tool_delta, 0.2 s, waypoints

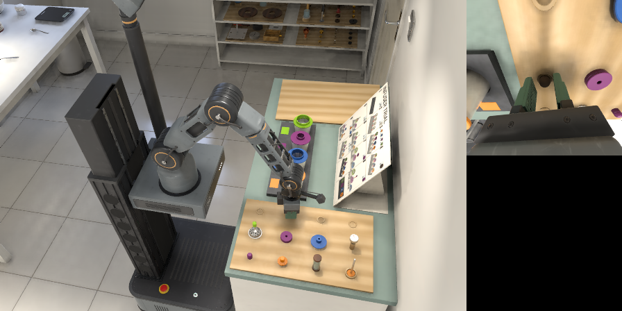R 111 1229 857, 0 100 0, -5 0 -100, 32. Base. Camera 1268, -6 73 68, 100 8 0

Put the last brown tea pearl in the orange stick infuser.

R500500508500500500500 B500500500
